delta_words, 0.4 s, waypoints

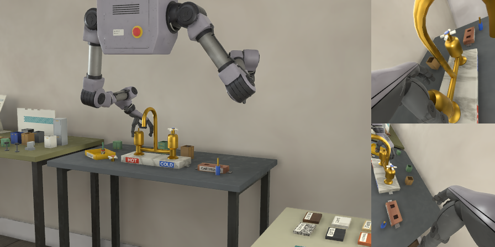R 260 203 2189, 0 100 0, -11 0 99, 96, tips 15 -12 123, 26 105 124, 5 106 125, -16 106 122, -40 102 103. L -232 414 2476, 0 100 0, -95 0 -32, 80, tips 16 2 124, 25 -92 125, 5 -93 125, -11 -40 66, -27 -38 59. Base. Camera 561, 0 14 99, 100 0 0

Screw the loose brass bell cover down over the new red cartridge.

R right 0t500500500 L left 4 away 34 tipaway 0 close 2t499498500i500500500m500501500r500499500l500500500 B500500500
